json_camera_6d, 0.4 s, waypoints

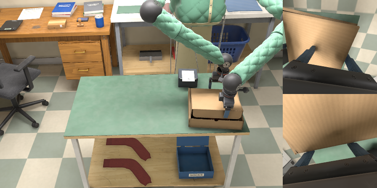R 472 -23 1791, 4 78 62, -99 -4 11, 108. L 445 74 1579, 7 62 78, -10 78 -61, 92. Base. Camera 1165, -4 -78 -62
{"right": {"position": [0.472, -0.023, 1.791], "rotation": [-0.110, 0.623, -0.774, -0.993, -0.041, 0.108], "gripper": 0.108}, "left": {"position": [0.445, 0.074, 1.579], "rotation": [0.993, 0.038, -0.113, -0.100, 0.785, -0.612], "gripper": 0.092}, "base": [0.000, 0.000, 0.000]}

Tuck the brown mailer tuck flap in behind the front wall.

{"right": {"position": [0.472, -0.023, 1.791], "rotation": [-0.111, 0.621, -0.776, -0.993, -0.041, 0.109], "gripper": 0.108}, "left": {"position": [0.445, 0.082, 1.584], "rotation": [0.993, 0.038, -0.114, -0.098, 0.807, -0.583], "gripper": 0.092}, "base": [0.000, 0.000, 0.000]}
